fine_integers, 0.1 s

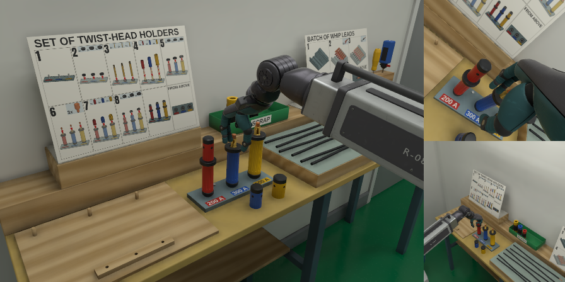R 670 -34 190, -1 -1 -100, 99 -15 0, 48, tips 15 16 122, 24 79 123, 6 79 123, -8 32 78, -18 32 70. Base. Camera 145 581 572, 64 -64 -43, -71 -71 1
66996,-3354,18953,23753,20470,-211,4772,1465,1626,12213,2395,7881,12270,599,7915,12302,-826,3183,7794,-1814,3207,7036,0,0,0

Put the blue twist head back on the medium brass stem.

64356,-4850,16458,19391,24702,-192,4787,1474,1583,12223,2395,7885,12269,599,7909,12306,-826,3171,7744,-1776,3262,7110,-3,-4,0
